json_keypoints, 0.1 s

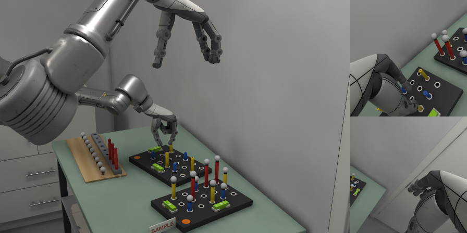R 538 -426 564, 0 0 -100, 100 0 0, 104, tips 9 -10 133, 25 112 135, 7 113 135, -11 113 131. L 705 92 135, 2 0 -100, -99 13 -2, 9, tips 16 -33 134, 16 -69 135, 7 -48 77, -11 -44 71. Base. Camera 148 -1282 792, 37 86 -36, 92 -40 0
{"right": {"points": [538.1, -426.5, 684.3, 476.0, -426.4, 564.4, 599.7, -426.2, 564.2], "thumb": [8.8, -10.0, 133.1], "index": [24.9, 112.2, 134.9], "middle": [6.5, 112.7, 135.3], "ring": [-11.4, 113.1, 131.3]}, "left": {"points": [702.7, 92.1, 254.5, 690.9, 93.8, 134.2, 719.9, 90.2, 134.8], "thumb": [15.6, -32.8, 134.2], "index": [16.4, -69.0, 135.5], "middle": [6.9, -47.5, 76.9], "ring": [-10.6, -43.7, 70.7]}, "base": [0.0, 0.0, 0.000]}

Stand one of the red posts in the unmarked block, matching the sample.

{"right": {"points": [538.5, -426.9, 684.0, 476.4, -426.9, 564.1, 600.1, -426.8, 563.8]}, "left": {"points": [654.3, 118.1, 261.6, 640.9, 120.1, 141.5, 669.5, 116.4, 141.7], "thumb": [15.5, -33.1, 134.2], "index": [16.1, -68.6, 135.4], "middle": [6.9, -47.5, 78.9], "ring": [-10.6, -43.9, 70.4]}, "base": [0.0, -0.1, 0.000]}
